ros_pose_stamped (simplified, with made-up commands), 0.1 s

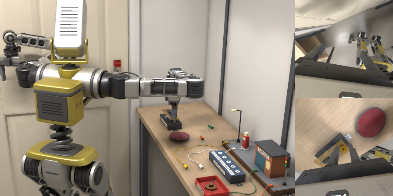R 389 -366 75, 0 0 -100, -99 -13 0, 31. L 169 384 245, 0 0 -100, 0 -100 0, 110. Base. Camera -1456 -842 846, 89 30 -34, 32 -95 1
right_pose: {position: {x: 0.3886, y: -0.3658, z: 0.0754}, orientation: {x: 0.750, y: -0.661, z: 0.001, w: 0.002}}
right_gripper: {position: 0.0308}
left_pose: {position: {x: 0.1686, y: 0.3843, z: 0.2450}, orientation: {x: -1.000, y: 0.001, z: 0.000, w: 0.000}}
left_gripper: {position: 0.1100}
base: {forward: 0.0000, left: 0.0000, turn_left: 0.000}

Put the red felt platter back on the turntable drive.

right_pose: {position: {x: 0.3846, y: -0.3679, z: 0.0940}, orientation: {x: 0.753, y: -0.658, z: 0.001, w: 0.001}}
left_pose: {position: {x: 0.1685, y: 0.3844, z: 0.2450}, orientation: {x: -1.000, y: 0.001, z: 0.000, w: 0.000}}
base: {forward: -0.0001, left: 0.0000, turn_left: 0.000}
